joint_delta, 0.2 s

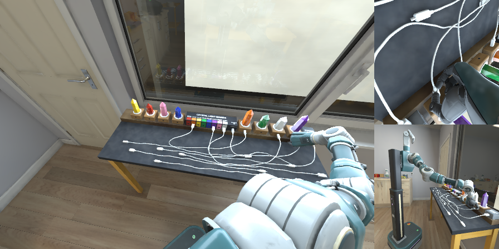R joints -37 51 60 46 88 -60 -153, 123 -823 53, 22 -73 -64, 58 63 -52, 1, tips 18 36 106, 19 58 109, 7 45 63, -10 42 56, -22 42 51. Torso joints 774. Base. Head -35 48. Camera 114 -52 694, 55 -38 -75, -57 -82 0

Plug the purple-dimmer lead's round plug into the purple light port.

R506506497491500499497499t503521485i504477482m500500500r500500500l500500500 B500500500
